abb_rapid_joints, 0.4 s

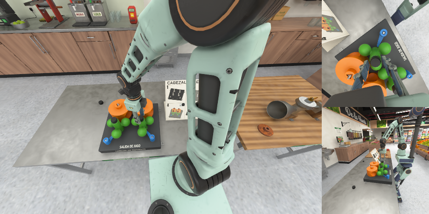R joints -14 13 21 127 -7 40 152, 339 202 139, 1 1 -100, -92 38 -1, 48. Torso joints 373. Base. Camera -6 125 671, 60 -8 -80, -13 -99 0
MoveAbsJ [-14.2,13.3,20.6,126.8,-7.1,40.3,152.3], vmax, fine, tool0;
g_MoveTo 47.6;
Set_torso [372.8];
Set_base [0.0,0.0,0.0];

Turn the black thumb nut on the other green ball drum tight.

MoveAbsJ [-7.6,13.7,27.7,126.8,-9.3,40.5,108.7], vmax, fine, tool0;
Set_base [-0.1,0.0,0.0];
